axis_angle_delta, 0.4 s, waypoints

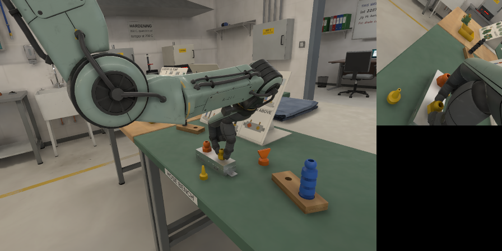R 539 57 901, 0 0 -100, 18 98 0, 8, tips 20 38 148, 21 77 150, 8 54 76, -14 52 68. Camera 92 -330 1200, 60 73 -33, 75 -65 -8

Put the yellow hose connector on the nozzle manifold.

position: -0.1 0.0 -0.1; rotation: -0.02 0.01 -1.00 20.2; gripper: 0.0; thumb: 0.2 1.7 -0.5; index: 0.2 -1.8 -0.5; middle: 0.0 0.0 0.0; ring: 0.0 0.0 0.0
